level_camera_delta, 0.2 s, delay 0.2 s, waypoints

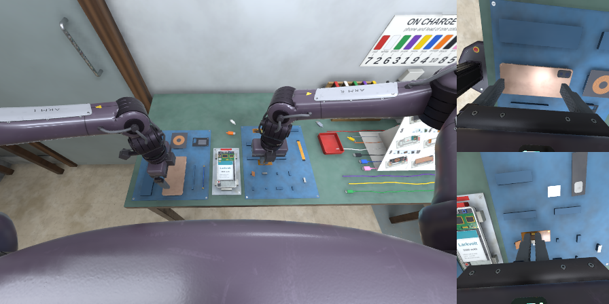R 136 609 308, 1 100 0, 100 -1 0, 8. L -217 602 262, 0 100 0, -1 0 100, 104. Base. Head 0 60. Camera 661, 0 87 49, 100 0 0

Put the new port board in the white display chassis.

R455499476499499500492 L500500500499501500500 B500500500 E500498
